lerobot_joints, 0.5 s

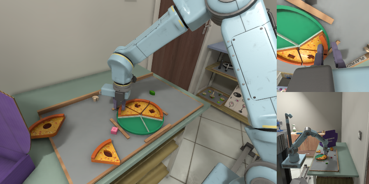R joints 20 38 38 107 -46 54 -107, 543 57 849, -1 0 -100, 79 61 -1, 21. Torso joints 430. Base. Camera 160 342 1240, 60 -58 -55, -65 -75 8
{"j1.pos": 20.2, "j2.pos": 37.8, "j3.pos": 38.1, "j4.pos": 107.4, "j5.pos": -46.0, "j6.pos": 54.1, "j7.pos": -107.2, "grip.pos": 29, "t1.pos": 429.9, "forward.pos": 0.0, "left.pos": 0.0, "turn_left.pos": 0.0}

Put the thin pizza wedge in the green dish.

{"j1.pos": 11.9, "j2.pos": 31.8, "j3.pos": 38.2, "j4.pos": 114.0, "j5.pos": -41.3, "j6.pos": 51.2, "j7.pos": -88.3, "grip.pos": 29, "t1.pos": 429.9, "forward.pos": 0.1, "left.pos": -0.2, "turn_left.pos": 0.0}
